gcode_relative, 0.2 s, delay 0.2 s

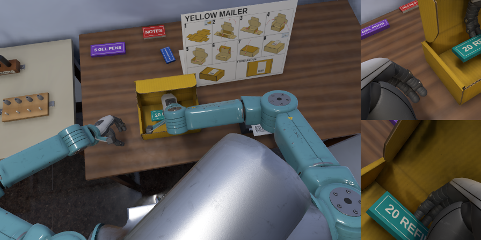R 460 18 854, 0 0 -100, 100 -2 0, 35, tips 15 19 124, 21 68 125, 4 69 125. L 395 199 868, -25 -37 -89, -97 9 24, 46, tips 15 -17 125, 21 -77 126, 4 -78 125. Base. Camera 113 44 1736, 33 -7 -94, -17 -99 1

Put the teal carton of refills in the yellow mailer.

T1 G91 G1 X0.1 Y-0.7 Z-17.2 A0.0 B0.0 C0.0 S19.9
T2 G91 G1 X0.0 Y0.0 Z0.0 A0.0 B0.0 C0.0 S46.1
